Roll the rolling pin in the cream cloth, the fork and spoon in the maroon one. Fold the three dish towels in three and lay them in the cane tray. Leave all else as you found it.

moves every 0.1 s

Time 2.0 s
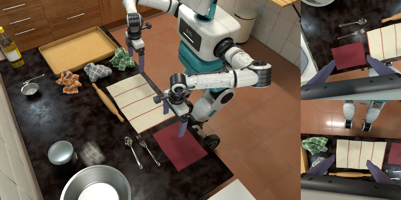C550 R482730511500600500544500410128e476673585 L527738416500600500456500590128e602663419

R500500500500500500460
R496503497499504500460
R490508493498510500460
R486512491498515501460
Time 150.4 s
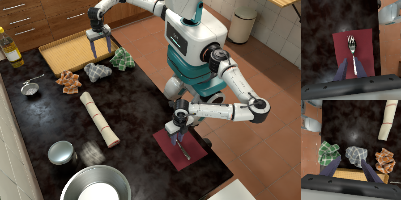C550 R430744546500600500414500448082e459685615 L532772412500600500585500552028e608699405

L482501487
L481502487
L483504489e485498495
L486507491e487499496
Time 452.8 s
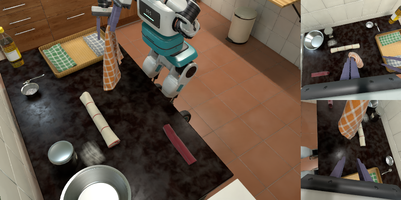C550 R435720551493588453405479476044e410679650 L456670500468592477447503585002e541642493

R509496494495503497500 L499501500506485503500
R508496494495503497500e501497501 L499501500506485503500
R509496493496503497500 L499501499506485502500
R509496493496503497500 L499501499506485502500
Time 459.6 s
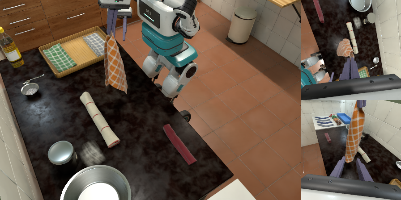C550 R458710535496564423400501506044e410676641 L454673499477596486413473460002e538639498

hold
hold
hold
hold
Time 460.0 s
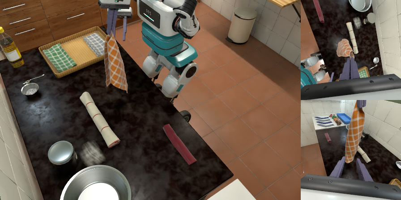C550 R458710535496564423400501506044e410676641 L454673499477596486413473460002e538639498

hold
hold
hold
hold
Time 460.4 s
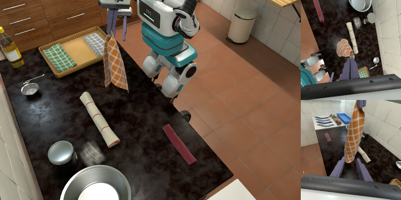C550 R458710535496564423400501506044e410676641 L454673499477596486413473460002e538639498

hold
hold
hold
hold
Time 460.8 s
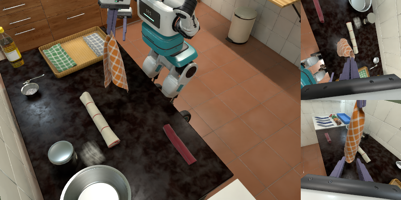C550 R458710535496564423400501506044e410676641 L454673499477596486413473460002e538639498

hold
hold
L500500500500501500500
L500500500500507500500
L500500500500513500500
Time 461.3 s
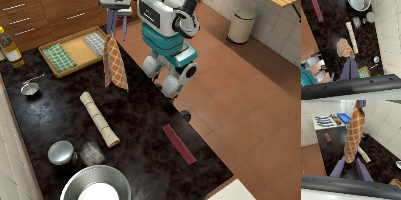C550 R458710535496564423400501506044e410676641 L454673499476596486412473461002e538639497

L500501500500516500500e504504494
L500501500500517500500
L500500500500517500500
L500500500500517500500
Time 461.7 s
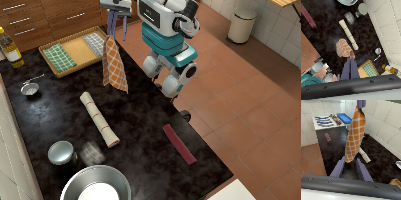C550 R459710535496564423400501506044e410676641 L454673499473596493405473487002e539641494

L500501500500517500500
L500501500500517500500
L500500500500518500500
L500501500500517500500
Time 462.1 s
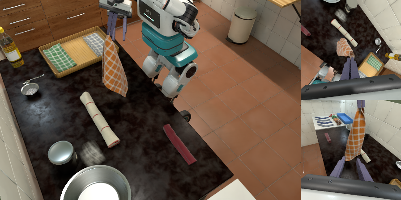C550 R458710535496564423400501506044e410676641 L454674499472596500405472513002e538645491

L500501500500517500500e498504497
L500501500500517500500
L500500500500517500500
L500500500500517500500
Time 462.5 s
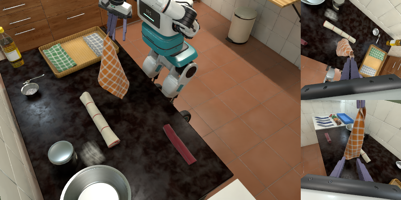C550 R458710535496564423400501506044e410676641 L454674499473596508411472537002e537647489

L500501500500517499500
L500501501500517500500
L500501501500517500500
L500500500500517500500
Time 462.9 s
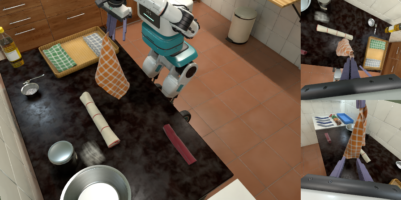C550 R458710535496564423400501506044e410676641 L454674499476596515424472559002e534649488

L500501500500517500500e493501502
L500501500500517500500
L500500500499517500500
L500501500499517500500
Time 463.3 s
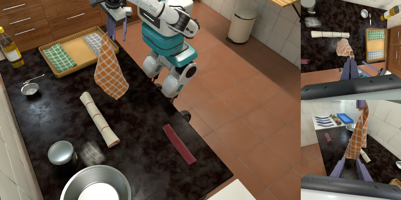C550 R459710535496564423400501506044e410676641 L454674499481596520442472576002e530650489

L500501500500517500500
L500501500500517500500
L500501500500517500500
L500501500500517500500e490498506
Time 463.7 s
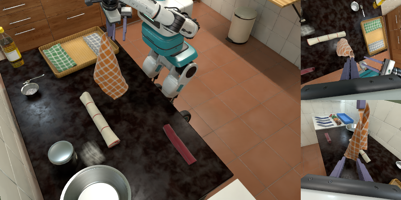C550 R458710535496564423400501506044e410676641 L454675499487596524463472589002e525652490

L500501500500517500500e493492510
L500500500499516500500e495489513
L500499500499509500500
L500500500500503500500
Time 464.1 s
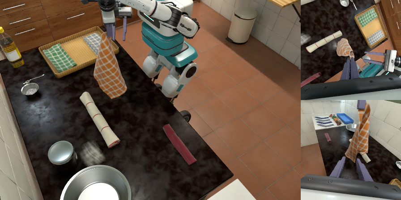C550 R458710535496564423400501506044e410676641 L454675499492596526483473595002e523649494

hold
hold
hold
hold
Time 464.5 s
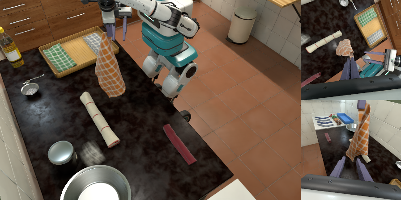C550 R459710535496564423400501506044e410676641 L454675499492596527483473595002e522649494

hold
hold
hold
hold
